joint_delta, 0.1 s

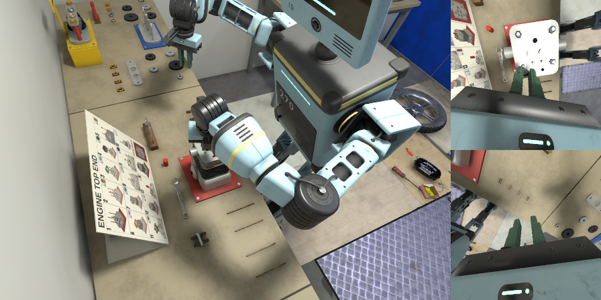R joints 118 66 -78 116 -76 107 8, 397 -328 282, 0 0 -100, 71 -71 -1, 21. L joints 116 25 -86 97 -74 87 143, 452 40 244, -8 -20 -98, -94 35 0, 12. Torso joints 470. Base. Camera 653 502 920, -30 -51 -81, -91 40 8

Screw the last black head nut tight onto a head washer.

L501499495503486480566488 B500500500
